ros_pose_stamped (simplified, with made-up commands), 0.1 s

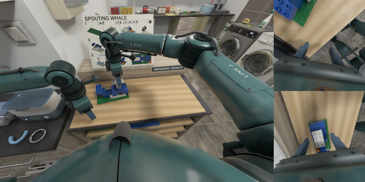R 498 40 131, 0 0 -100, -99 -14 0, 73. L 345 176 94, 0 0 -100, -86 -51 0, 70. Base. Head -7 48. Camera 107 -10 465, 66 -9 -74, -13 -99 0
right_pose: {position: {x: 0.4982, y: 0.0399, z: 0.1305}, orientation: {x: 0.756, y: -0.654, z: 0.003, w: 0.001}}
right_gripper: {position: 0.0726}
left_pose: {position: {x: 0.3451, y: 0.1756, z: 0.0941}, orientation: {x: -0.869, y: 0.494, z: 0.000, w: 0.002}}
left_gripper: {position: 0.0697}
base: {forward: 0.0000, left: 0.0000, turn_left: 0.000}
head: {pan: -0.131, tilt: 0.839}

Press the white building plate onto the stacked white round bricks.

right_pose: {position: {x: 0.4914, y: 0.0137, z: 0.1392}, orientation: {x: 0.756, y: -0.655, z: 0.003, w: 0.000}}
right_gripper: {position: 0.1081}
left_pose: {position: {x: 0.3450, y: 0.1753, z: 0.0941}, orientation: {x: -0.869, y: 0.494, z: 0.000, w: 0.002}}
base: {forward: 0.0000, left: -0.0002, turn_left: 0.000}
head: {pan: -0.130, tilt: 0.838}
